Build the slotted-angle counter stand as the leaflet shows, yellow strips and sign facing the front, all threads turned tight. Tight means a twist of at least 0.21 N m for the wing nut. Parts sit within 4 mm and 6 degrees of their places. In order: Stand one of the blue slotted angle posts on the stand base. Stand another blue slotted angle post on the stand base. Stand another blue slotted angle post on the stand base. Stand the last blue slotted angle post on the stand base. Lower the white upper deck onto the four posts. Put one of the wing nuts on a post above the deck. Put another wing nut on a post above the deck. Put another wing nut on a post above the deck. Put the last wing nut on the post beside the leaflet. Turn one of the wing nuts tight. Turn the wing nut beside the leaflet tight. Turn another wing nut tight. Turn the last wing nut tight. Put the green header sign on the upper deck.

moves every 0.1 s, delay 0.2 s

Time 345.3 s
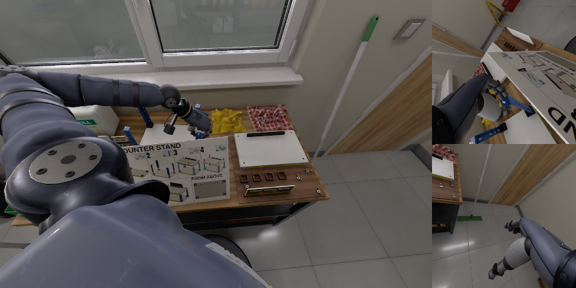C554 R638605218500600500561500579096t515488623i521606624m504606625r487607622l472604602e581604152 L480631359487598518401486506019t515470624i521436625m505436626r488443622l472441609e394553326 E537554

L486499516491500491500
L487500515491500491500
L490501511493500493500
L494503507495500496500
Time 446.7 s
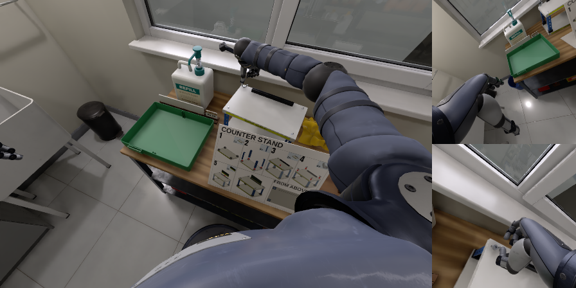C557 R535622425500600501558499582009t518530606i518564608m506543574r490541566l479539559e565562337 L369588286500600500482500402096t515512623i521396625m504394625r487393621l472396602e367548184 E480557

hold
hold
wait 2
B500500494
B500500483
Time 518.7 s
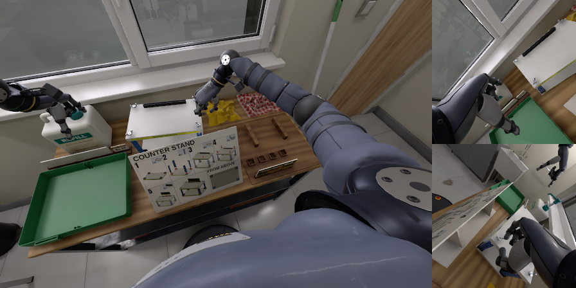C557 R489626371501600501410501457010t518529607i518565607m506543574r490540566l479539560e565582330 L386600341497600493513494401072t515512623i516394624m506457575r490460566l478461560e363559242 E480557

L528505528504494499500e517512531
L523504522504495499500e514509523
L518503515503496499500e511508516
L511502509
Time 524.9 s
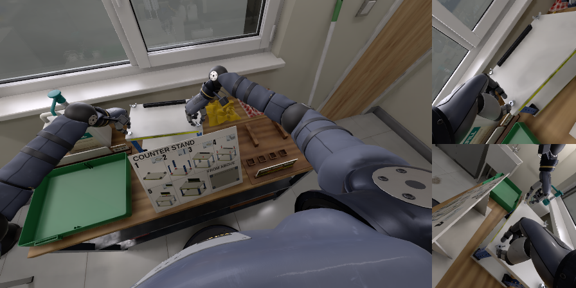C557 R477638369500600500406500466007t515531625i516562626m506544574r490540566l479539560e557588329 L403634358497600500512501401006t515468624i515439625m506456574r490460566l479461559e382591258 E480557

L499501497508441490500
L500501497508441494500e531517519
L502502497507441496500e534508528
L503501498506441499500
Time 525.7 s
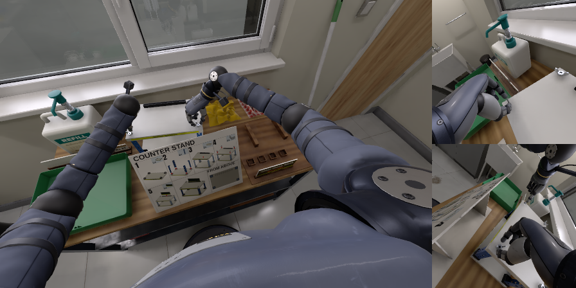C557 R477638369500600500406500466007t515531625i516562626m506544574r490540566l479539560e557588329 L403635358497597525599499515006t515468624i515438625m506456574r490460566l479461559e406600273 E480557

R500503500500542500500e530513487 L498508498499535500500
R499500497500549500500e523526478 L497505497499551500500
R498498497501551500500e509536472 L498501499497554500500
R500500500501552500500 L498501501494554501500
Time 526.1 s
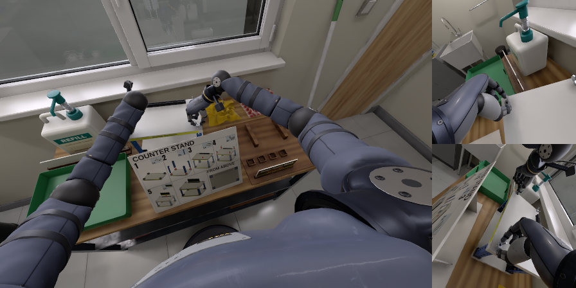C557 R477639369500600499400500498007t515531625i516562626m506544574r490540566l479539560e564591325 L402638357494597523597500524007t515469624i515438625m506456574r490460566l479461559e409601274 E480557

R501501502500551500500e492525481 L499501503492554502500
R501500502500552500500 L501501503492556505500t498499500
R500500501501555500500 L501500502492558508500
R499500500501555499500 L501500501493558510500t498499500e475478490
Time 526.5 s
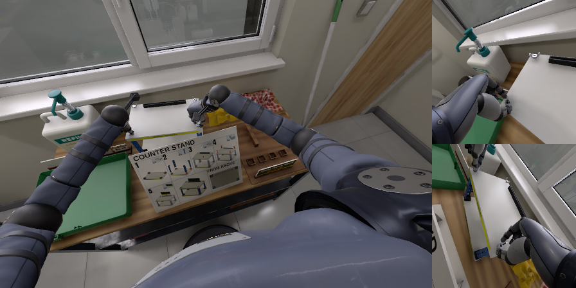C557 R477639369500600499425500567007t515531625i516562626m506544574r490540566l479539560e565604316 L403638358508599513585500448008t516469624i515438625m506456574r490460566l479461559e392600262 E480557

R499500500500554499500t500501500 L502500501495557512500
R500500500500552499500e453504496 L502500501498555512500
R501500499500549499500i499500500 L502500500501551511500
R501500499500546498500e455495499 L501499499502547509500t497500500i500501501
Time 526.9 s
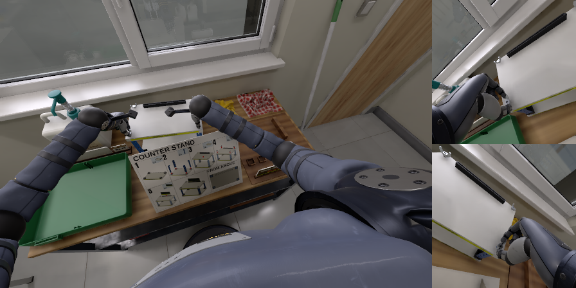C557 R478639370499600500495500600008t514530625i516563626m506544574r490540566l479539560e550612311 L403639358497600499518500402007t516469625i515437625m506456574r490460566l479461559e382591258 E480557

R500500499500540498500t502502499 L500499498503542507500
R499500500500535499500i499499499e460493495 L500500499503538504500i500501500
R499499500500533500500e454496485 L500500499503535503500
R500500499499525499500e459498481 L500499499503537502500
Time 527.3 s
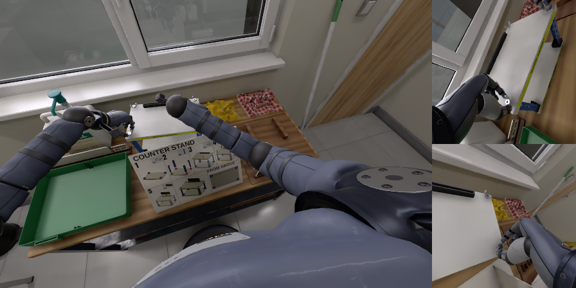C557 R478639369499600501563500578007t514530624i515563626m506544574r490540566l479539560e528610309 L404639358484598510445499416007t515469625i515437626m506456574r490460566l479461559e378585258 E480557

Rt503502500 L499499499503541501500t498499499
R500500499500501499500t502504499i501497499 L499499500502540501500
R501499501501485500500t501507498i501493498m500500498r500500498l500500498e520504507 L501498501501512500500
R501498501500468500500t501505499i501495499m500500497r500500497e539508510 L502497502499479499500
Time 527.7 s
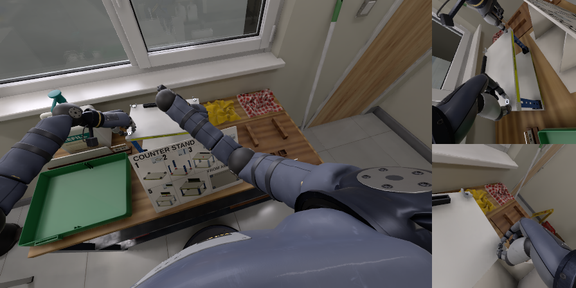C557 R478639369500600500582500557007t514531624i515562625m506544574r490540566l479539560e518609305 L404639357488597520412500452007t515468625i515437626m506456574r490460566l479461559e380584261 E480557

R501497499500459500500m500500497l501500497 L501495501498462499500i500501499
R500495498500457500500t501503500i500499500m500500497r500500497 L502494501497459497500t499500500e495507485
R500495499500456500500t500496501i499505501m500500502r500500502l500500502 L502494501497457495500t501501500i500499500e505520489
R500494501499455500500r500500502l500500502 L500494503497455494500e509521494
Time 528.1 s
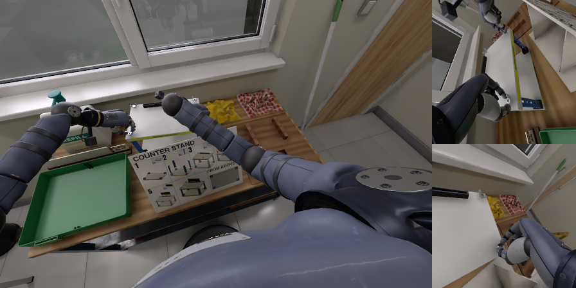C557 R478638369500600501556500583000t515535623i516557624m506544571r490540563l479539557e530612307 L403638358486597517420499440006t513468624i515438625m506456574r490460566l479461559e379584259 E480557

R500494501499453500500m500500502 L498494503497453492500t502501501e509515498
R500494501500451501500m500500502r500500502l500500501e540495506 L498493502497451490500
R500496499500447501500i500501501e540490508 L498496500499447488500
R500498499500444501500e537484513 L497498499502443487500
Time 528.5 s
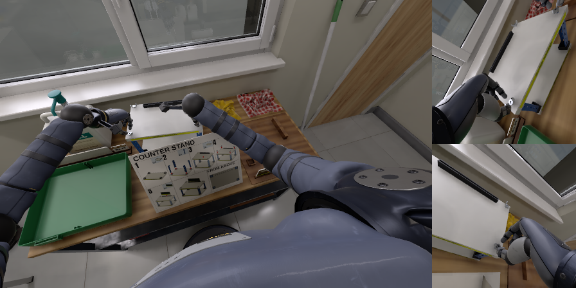C557 R477636369501600500483500599006t515532624i516562625m506544573r490540565l479539559e552612310 L403635358490599502481500402007t514469624i515438625m506456574r490460566l479461559e382592257 E480557

R500498500500444501500 L498501499505443488500
R500499501499445501500 L499501499506445490500
R500499501499446501500 L500501498507446492500
R500499501499447501500 L500502497507446494500
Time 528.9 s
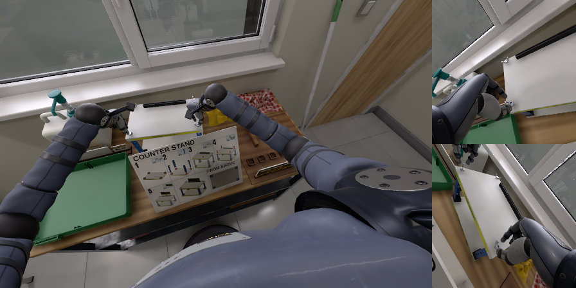C557 R477635369501600500423501564007t515531624i516563626m506544574r490540566l479539559e562606315 L403634358505600504550501414007t515469625i515438625m506456574r490460566l479461559e388598258 E480557

R500499500499445501500 L501502496506445497500
R499499500499443501500 L502501497505443499500e543501534
R499502500499443501500 L503504499503443500500
R499506500499446501500 L504508500500446500500
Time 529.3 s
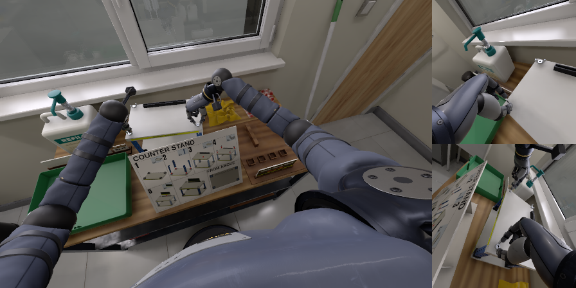C557 R477635369501600500402501479007t515531624i516563626m506544574r490540566l479539559e555594326 L403634358503597522599500486007t515469625i515438625m506456574r490460566l479461559e406605269 E480557

R499508499499465501500 L504510500498465500500
R499507499500506500500 L502509499498505500500
R501507499501540499500 L498507498499540500500
R502503499500555499500 L498503497498555500500
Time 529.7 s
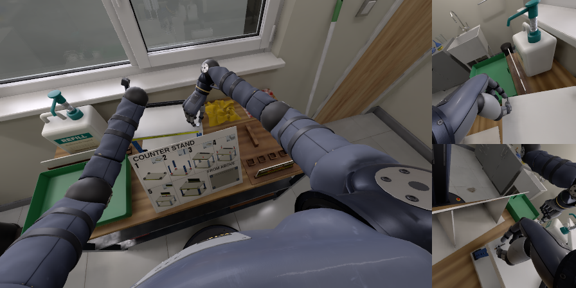C557 R477637369499600499432499427007t515531624i516563626m506544574r490540566l479539559e541587329 L403637357490597522589499545007t515469625i515438625m506456574r490460566l479461559e420601279 E480557

R501500499500559500500 L499500499496558501500
R499500500500557501500e531531472 L499501502493557502500t499499499e457496469
R499500501500555501500i499499499e517531471 L500501503492555503500t498499499i500501500
R500500501500555500500 L501500502492554505500t498499499
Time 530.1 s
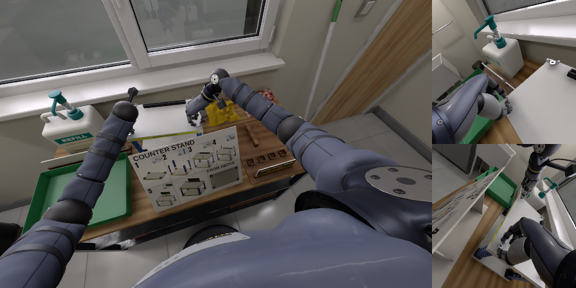C556 R477639369501600500401501488007t514531624i516563626m506544574r490540566l479539559e558598323 L402638358504598520598501478008t516470625i515437626m506456574r490460566l479461559e404607266 E480557

R500500500501555500500t502501500 L501499502492554508500
R500499500501556500500e482524478 L502500501494556511500t497499500
R500499500501558500500 L502500501496558512500
R500499500501557500500 L502500500499555512500i500502500
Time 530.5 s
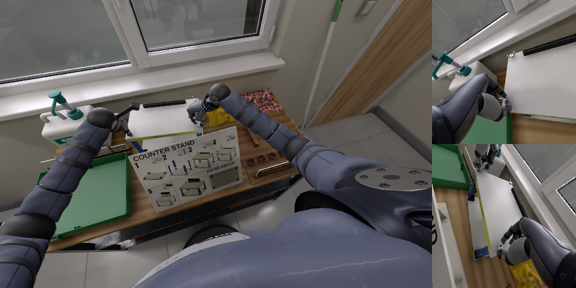C557 R477639369501600499422501562007t514531624i515563625m506544574r490540566l479539559e561609313 L403639358505600503552500415007t516469624i515437626m506456574r490460566l479461559e390601258 E480557

R500499500501553500500t503500501i500499500e464505494 L501499499501551511500
R500499500501550500500e467495505 L501499498502549509500i500502499
R500499501501548499500 L500500499503547506500
R500499501501547499500t502501500 L499500499504546505500
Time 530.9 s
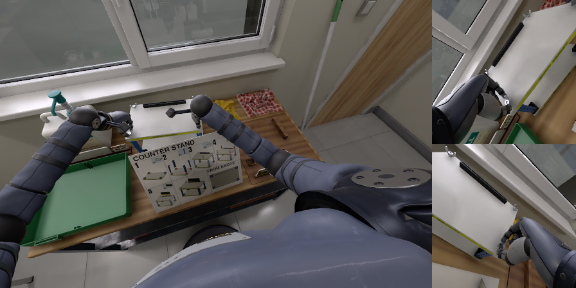C557 R478639369499600499491501600007t514531624i515563625m506544574r490540566l479539559e547615306 L404639358487599503474500403007t515468624i515437626m506456574r490460566l479461559e382593256 E480557

R499499500501546499500e454491498 L498499499504546503500
R499499499501546499500 L498499499503546501500
R500499500500541500500e454488493 L499499500502540500500
R500499500500524500500t501502499 L501499501501524499500
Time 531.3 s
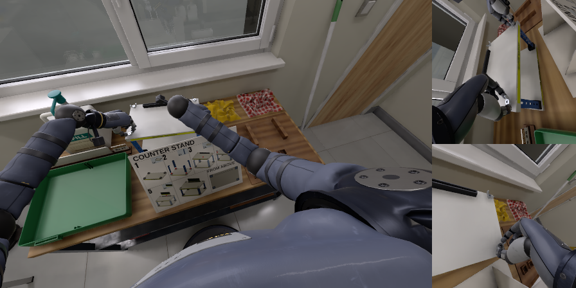C557 R478639369500600500562500578007t515531625i515562625m506544574r490540566l479539559e526611307 L403639357487597519415499448007t515468624i515438625m506456574r490460566l479461559e382588261 E480557

R500499499
hold
hold
Ri499498500
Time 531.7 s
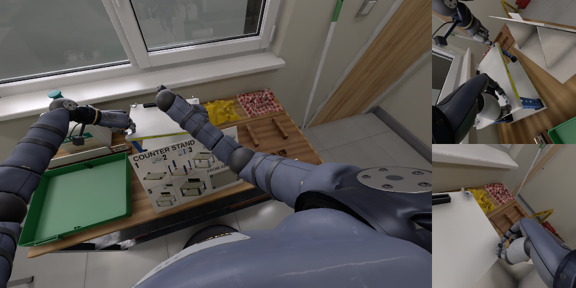C557 R478639369500600500582500557007t515531625i515563625m506544574r490540566l479539559e518609305 L404639357494597524403500475006t515468624i515438625m506456574r490460566l479461559e385587265 E480557

R499500500
R499499501 L500499500t498500499
R500499501
hold
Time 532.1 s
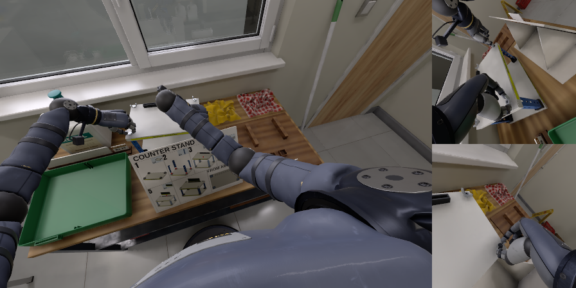C557 R478639369500600500582500557007t515531624i515562626m506544574r490540566l479539559e518609305 L404639357494597523403500475007t515469624i515438625m506456574r490460566l479461559e385587266 E480557

Ri500499499
hold
Lt499499500
R500498501500487500500e517503506 L500499500499486500500
R500497501500468500500e541505514 L501497501498467500500i500500501
R501496500500457500500 L502496501498457499500e489508476
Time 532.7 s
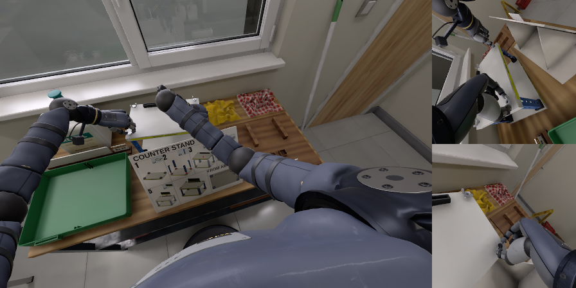C557 R478639369500600500581500559006t515531624i515562625m506544574r490540566l479539559e521610306 L404639358494597523404500473007t515469624i515438625m506456574r490460566l479461559e384587264 E480557

R501496499500454500500t500501499i500501500 L502494501498455497500t501500500i500499500e494509482
R500495499500454500500t499500500 L501494502497455495500t501500501
R500494499499453500500t499499500 L499494502496454493500
R499493500499452501500 L499494502497452491500
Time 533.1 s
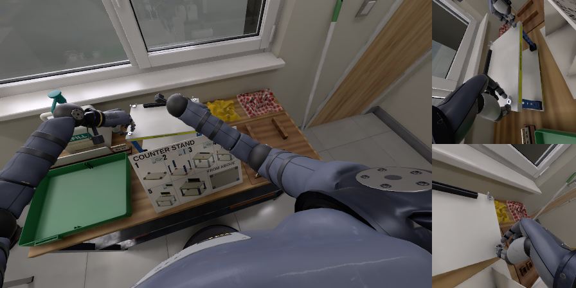C557 R477637370500600501532499595005t516533624i516561625m506544574r490540566l479539559e540612310 L403637358485598512438500422006t514468624i516438626m506456574r490460566l479461559e380590257 E480557

R500494501500450501500 L499494502498450490500
R501497500500446501500 L498496501500446488500
R501498500500443501500 L498499499502443487500
R500499500500444501500 L498501498505444488500
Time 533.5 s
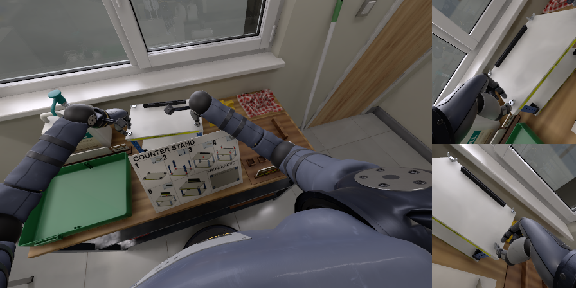C557 R477635369501600500471500596006t515532624i516562625m506544574r490540566l479539559e554610312 L403635358493600501494500400006t515468625i516438625m506456574r490460566l479461559e383593257 E480557

R499499500499446501500 L498501498506445490500
R499499501499446501500 L499502497507446493500e529516515
R500499501499446501500 L500502497507446495500
R500499500499445501500 L501502497506444497500
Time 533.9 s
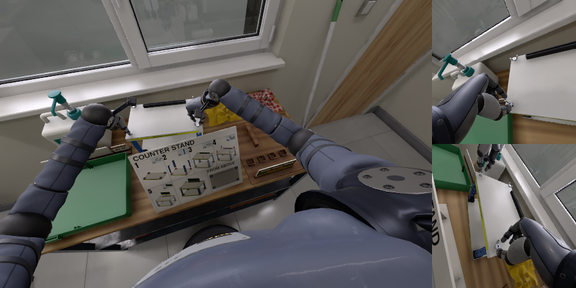C557 R477635369501600500410501544006t515532624i516562625m506544574r490540566l479539559e564602318 L403634358509599509569500428006t515468625i516438625m506456574r490460566l479461559e392601259 E480557

R499499500499443501500 L503501498505443499500e544500535
R499502500499444501500 L504504499502444500500
R499506500499446501500 L503508500499446500500
R499508499500472501500 L502510499498472500500
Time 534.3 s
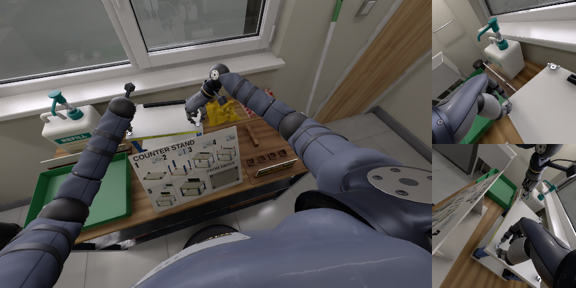C557 R477635369501600500406501465006t515532624i516562625m506544574r490540566l479539559e554593327 L403634358500597524600499501006t515468625i516438625m506456574r490460566l479461559e407605270 E480557

R499508500500515500500 L501509499499514501500
R502507499500545499500e546525488 L498507497499544500500
R501502498500555499500 L500503497497555500500
R501500499500555500500 L499501499495556501500
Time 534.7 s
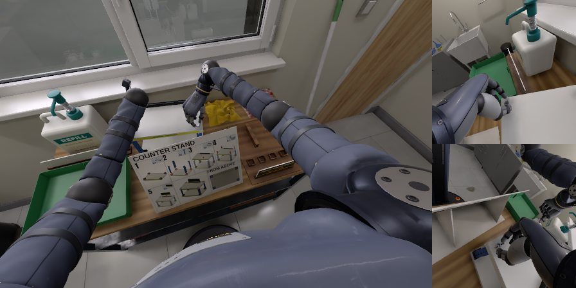C557 R477638369500600500423500436006t515532624i516562625m506544574r490540566l479539559e545588328 L403638357492597523594500535006t515468625i516438625m506456574r490460566l479461559e418603276 E480557

R500500501500553501500i499500501 L499501502494553502500
R499500501501551501500 L499501503493551503500t498500499
R499500500501550500500t501500501 L501500502492550505500e468485485
R500500500500549500500t502500501 L501500502492550507500
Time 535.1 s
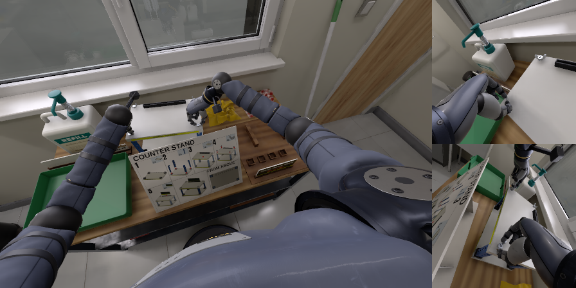C557 R477639369501600499400501509007t514531624i516562625m506544574r490540566l479539559e563597322 L403639358506598516591501458007t516469625i515437625m506456574r490460566l479461559e400606262 E480557

R500500500500551501500e488522483 L501500501494551509500t497500499i500501500
R500501500501555500500t502501500 L502500501495555511500
R500500500501557500500i500499499 L502500500498556512500t497500500
R500500500500555499500 L501500499501554511500t497500500i500502500
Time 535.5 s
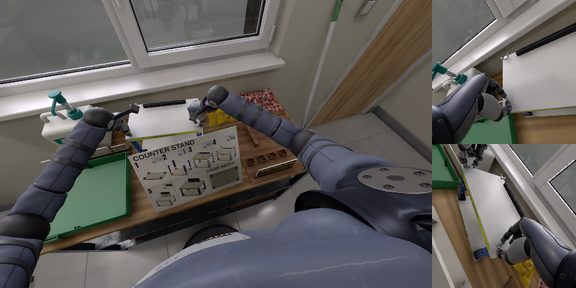C557 R477639369500600499432500573007t514531625i515563626m506544574r490540566l479539559e564605316 L403639358502600501539501408008t516469624i515437625m506456574r490460566l479461559e388599257 E480557

R499500500500551499500 L501500498502552510500e482476500
R499500499500547499500 L500500498503548507500e482469504
R500500499500544499500t502502499 L498500498504543505500e488474507
R500500499500541499500 L498499499504540503500i500503499
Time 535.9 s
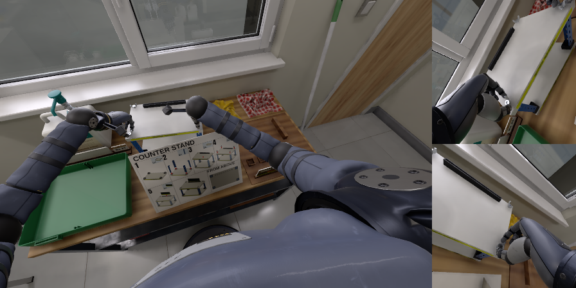C557 R478639370499600500505500600007t515530625i515562625m506544575r490540566l479539559e547612311 L404639358486599506461500408007t515469624i515437626m506456574r490460566l479461559e381591257 E480557

R500500499499537499500 L499499499503537502500t498500501
R499500500499535499500i500501500 L499499500502535500500
R499499500500530499500e460493491 L499499500501531500500
R499498500500505499500t502502499e488500495 L500498501500506500500
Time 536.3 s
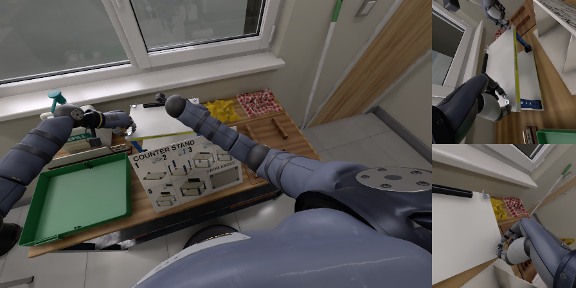C557 R478639370499600501561500579007t515531624i515562625m506544575r490540566l479539559e530611309 L404639357487597519416499446007t515469624i515438626m506456574r490460566l479461559e379584260 E480557

R500498499499477499500e523506503 L500497502499477499500
R502497499500462500500t502502500 L501496501498462499500
R501496498500458500500 L503494501497459497500t501500499i500499500e487491486
R500495500500459500500t500500501 L502494501497459496500
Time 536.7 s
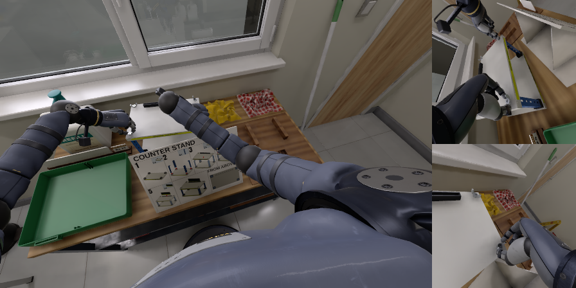C557 R478638370500600500568500574006t516532624i515563625m506544575r490540566l479539559e527610307 L403639358489597520412499453006t514469625i515439625m506456574r490460566l479461559e380584261 E480557

R499495501499459500500t499499500 L500494502497459494500t502500500
R499495500499457500500 L499495502497457492500
R500494499500455501500t499499500 L498494502498455491500
R501495500500452501500 L499494501499452490500
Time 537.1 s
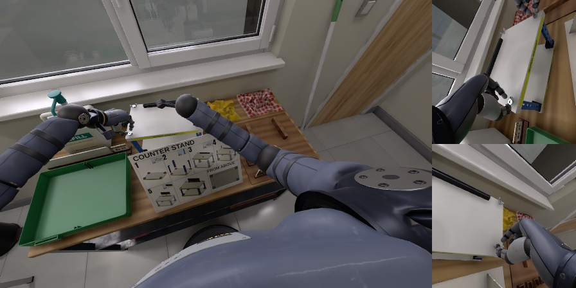C557 R477636370500600500514500599006t516532624i515563625m506544575r490540566l479539559e542613309 L403636358485599507454500411007t514469624i516438625m506456574r490460566l479461559e376581258 E480557

R501498500499448501500 L498497500501448488500
R500499500499445501500t499500500 L498500500503445488500
R499499501500446501500 L497501499505445489500e517517509
R499499501500447501500 L499501498507446491500
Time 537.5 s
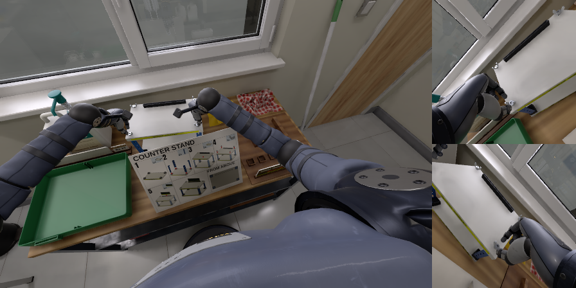C557 R477635369501600500446501584007t516531624i515563625m506544575r490540566l479539559e558609313 L403634358499600500522500402007t515469625i516438625m506456574r490460566l479461559e379586259 E480557

R500499500499447501500 L500501497508446493500
R500499500499446501500 L501501497507446495500e531515522
R500499501499444501500 L501501498506444498500
R499500501499442501500 L502503498504442500500
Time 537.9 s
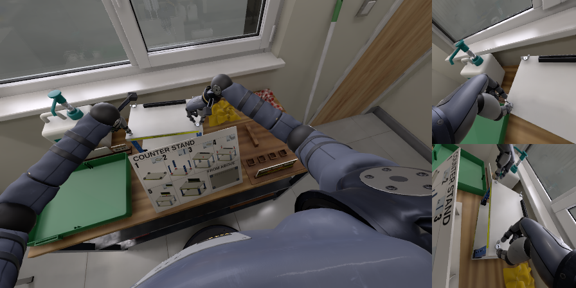C557 R477635369501600500402501520007t515531624i515563625m506544575r490540566l479539559e563600320 L403634358509599515585500448007t515469625i516438625m506456574r490460566l479461559e388594263 E480557

R499504500499444501500 L504507499501444500500e550498540
R499507499499450500500 L504509500499450500500
R499508499499484500500 L501509499499484500500
R499507499500526499500 L500508498499526500500
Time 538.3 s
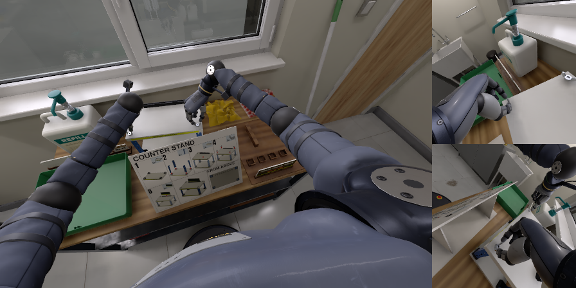C557 R477636369500600500419500441007t515531624i515563625m506544575r490540566l479539559e547589329 L403636357494597524596499527007t515469625i516438625m506456574r490460566l479461559e406596277 E480557

R502505498500550499500e551528485 L497506497499550500500e455510462
R501501498500556500500 L499501497497556500500e453503461
R501501500500556501500t501500500 L499501500495555501500
R499501501500554501500i500499500 L500501503493554502500
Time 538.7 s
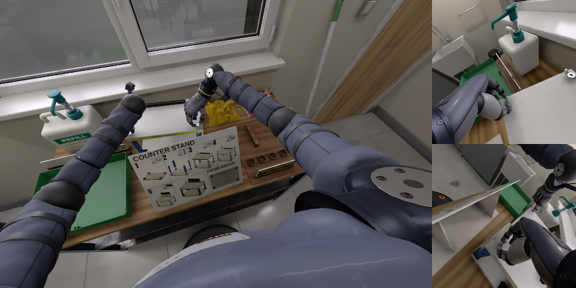C557 R477639369501600500406501466007t514531624i516563625m506544575r490540566l479539559e556595325 L402639358500597523600500500007t516469625i515438625m506456574r490460566l479461559e397598269 E480557

R500500501500552500500t502501500 L500501503492553504500t498500499
R500500501501551500500i499499500e507519482 L501500502492552506500
R500500500501552500500t502501500 L501500501493552508500
R500500500500554501500t502501500 L502500501495554511500t498499500
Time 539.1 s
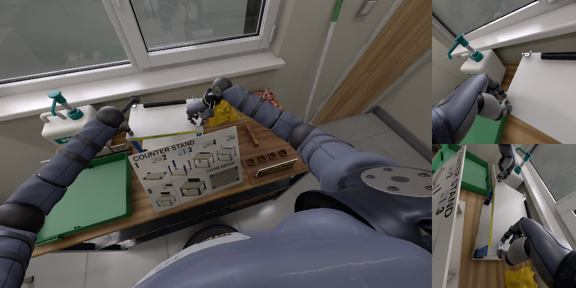C557 R477639369501600499406501534007t514531624i516563625m506544575r490540566l479539559e565600319 L403639358508599510577500436007t516469625i515438625m506456574r490460566l479461559e387594262 E480557

R500500501500555500500 L502500501497555512500t497499500e483479495
R500500500500553500500 L502500500499553511500e483472498
R499500500500550499500 L502500499501550510500i500500501e483463502
R500501500500546499500t502502500 L501499498503546508500e485460504
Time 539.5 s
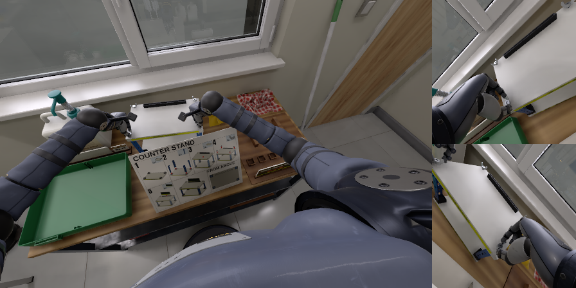C557 R477639370499600499457500590007t515531624i515562625m506544574r490540566l479539559e559609313 L403639358495600499510500400007t516469624i515437625m506456574r490460566l479461559e379587259 E480557

R500500500500541499500 L499499498504540506500e491469506
R500500499500537499500 L498499499503536504500i500502500
R500500499499535499500 L499500499503535503500i500502499
R499501499499533499500 L499500499503534502500i500503499
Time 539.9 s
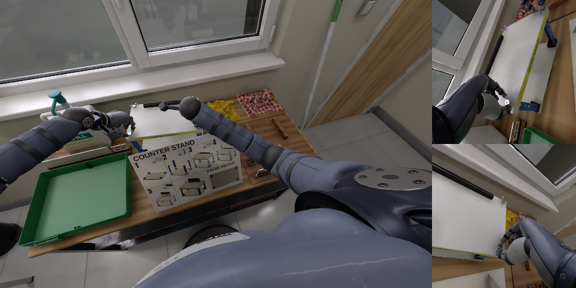C557 R478639370499600501529500596007t515530625i515562625m506544574r490540566l479539559e538613309 L404639358484598511440500420008t515469624i515436626m506456574r490460566l479461559e374572261 E480557

R499500500499532499500t502503499 L499500500502533501500
R499500500500531499500 L499499500501532500500i500502499
R500500500500520499500e473495494 L500499501501521500500e508499513
R500499500500494499500e503502500 L501498501500494499500t498500500
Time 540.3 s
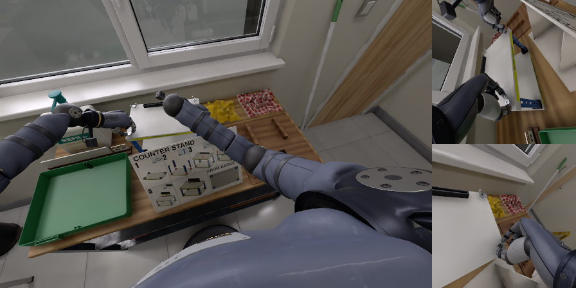C557 R478639370499600501567500575007t515531625i515562625m506544574r490540566l479539559e527611308 L403639358488597520412499452007t515469624i515437626m506456574r490460566l479461559e377575263 E480557

R500498499499472500500 L501496501499472499500
R501497499500464500500e538507506 L502495500498464499500e487484488
R501496499500465500500t500501500 L503495501498465498500t501500500i500499500e490481494
R501496500500466500500t499499500 L501495502498467496500e494482500
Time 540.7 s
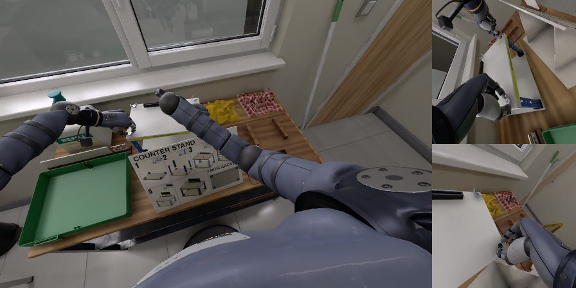C557 R478639369500600500565500576005t516532624i515562625m506544574r490540566l479539559e527611307 L403639357488597520413500450006t514469624i515439625m506456574r490460566l479461559e376573263 E480557

R500496501499467500500 L499496503497467496500e497483502
R499496500499466500500 L499495502497466495500e499488503
R500496500500464500500t499499500e530501501 L500495501498464493500
R500495500500463501500 L499494501498462492500
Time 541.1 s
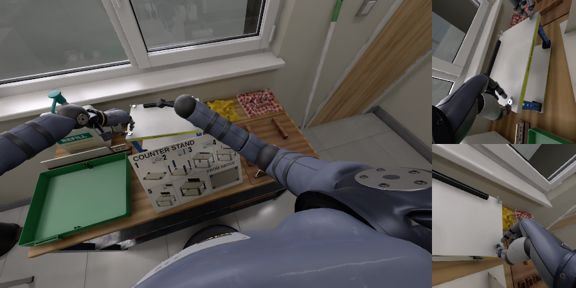C557 R478637369500600500520500598005t516532624i515562625m506544574r490540566l479539559e542612309 L403637358485598509448500415006t514469624i516439625m506456574r490460566l479461559e373565262 E480557

R500495500500460501500 L498495501499459491500
R500497500500454501500 L498498500501454489500
R500499500499450501500 L497500499503450489500
R500500501499448501500 L498500499505447489500e510513509
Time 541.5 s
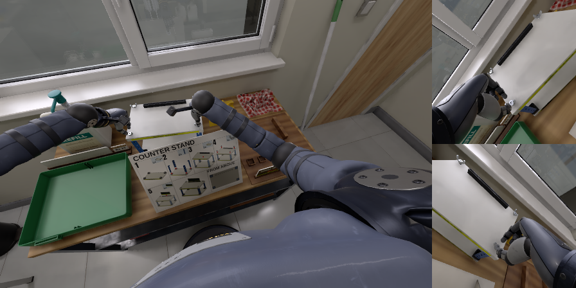C557 R477635370500600500465500594006t515531624i515562625m506544574r490540566l479539559e554611311 L403635358494600500501500400006t515469624i516438625m506456574r490460566l479461559e374566263 E480557

R500500501500448501500 L499500499507447490500
R501500501500447501500 L500501498508447493500
R500500500499447501500 L501502497507446495500e523516521
R500499501499445500500 L501501498506444497500
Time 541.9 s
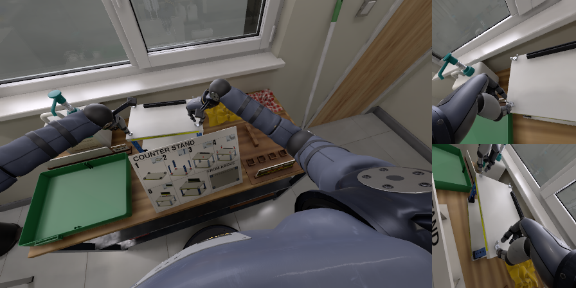C557 R477635369501600500406501535006t515531624i515562625m506544574r490540566l479539559e563601320 L402635358509599511576500435006t515469624i516438625m506456574r490460566l479461559e379574267 E480557

R499500500499443500500 L502501499505443499500
R499502500499444501500 L504505499502444500500e547511536
R499506499499446500500 L504509499500446500500e552506536
R500506499500459500500 L503507499499459500500
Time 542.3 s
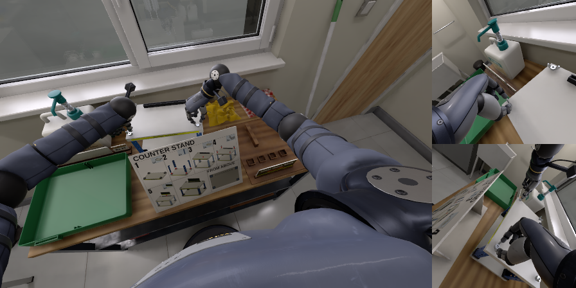C557 R477635369500600500410500455006t515531624i515562625m506544574r490540566l479539559e549590328 L403635358498597524599500511006t515469624i516438625m506456574r490460566l479461559e395580280 E480557

R500502499500480500500 L503505498498480500500
L501501498499495500500
hold
hold
